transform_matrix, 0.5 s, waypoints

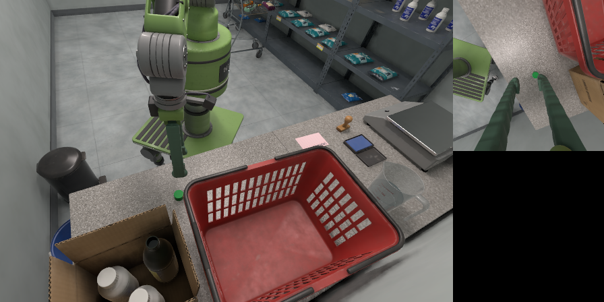R 276 -624 164, 0 2 -100, 44 -90 -2, 56. Camera 502 -974 696, -16 63 -76, 94 33 8
matrix: 0.898 0.440 -0.004 0.276 0.440 -0.898 0.019 -0.624 0.005 -0.019 -1.000 0.164; gripper: 0.056

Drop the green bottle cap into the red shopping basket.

matrix: 0.883 0.469 0.001 0.276 0.469 -0.883 0.002 -0.656 0.002 -0.002 -1.000 0.068
